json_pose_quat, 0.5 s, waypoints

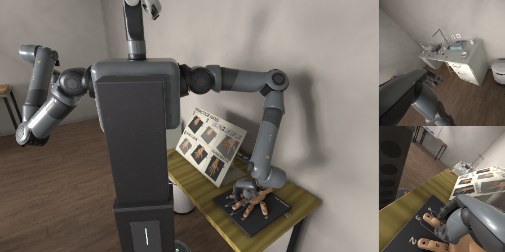R -72 -397 54, 0 1 -100, 86 50 1, 11, tips 18 32 123, 25 60 125, 6 60 123, -14 43 56. L 374 450 441, 0 0 -100, -100 0 0, 96, tips 17 13 122, 29 -106 123, 6 -107 125, -18 -107 121. Base. Camera -716 -105 716, 91 -9 -42, -10 -99 0
{"right": {"position": [-0.072, -0.397, 0.054], "rotation": [0.002, -0.499, -0.867, -0.005], "gripper": 0.011, "thumb": [0.018, 0.032, 0.123], "index": [0.025, 0.060, 0.125], "middle": [0.006, 0.060, 0.123], "ring": [-0.014, 0.043, 0.056]}, "left": {"position": [0.374, 0.450, 0.441], "rotation": [0.000, 0.707, -0.707, 0.000], "gripper": 0.096, "thumb": [0.017, 0.013, 0.122], "index": [0.029, -0.106, 0.123], "middle": [0.006, -0.107, 0.125], "ring": [-0.018, -0.107, 0.121]}, "base": [0.000, 0.000, 0.000]}

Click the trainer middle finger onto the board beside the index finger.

{"right": {"position": [-0.070, -0.400, 0.050], "rotation": [0.002, -0.498, -0.867, -0.005], "gripper": 0.000, "thumb": [0.021, 0.062, 0.110], "index": [0.024, 0.041, 0.118], "middle": [0.006, 0.048, 0.117], "ring": [-0.013, 0.043, 0.056]}, "left": {"position": [0.374, 0.450, 0.440]}}
